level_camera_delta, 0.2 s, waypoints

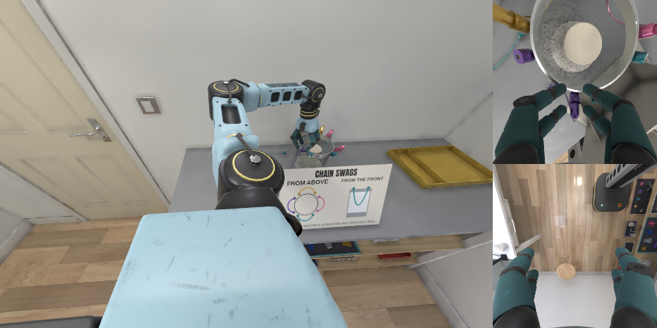R 311 156 -546, 0 100 0, -7 0 100, 112, tips 19 -66 131, 19 66 131, -19 66 131, -19 -66 131. L 247 450 543, 13 99 -7, 75 -14 -65, 22, tips 19 19 131, 19 -20 131, -19 -20 131, -19 21 132. Base. Head 86 46. Camera 670, 0 72 69, 100 0 0

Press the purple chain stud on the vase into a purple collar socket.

R500500500 L497496498500500500499t500500500i500500500m500500500r500499500 B500500500 E499500
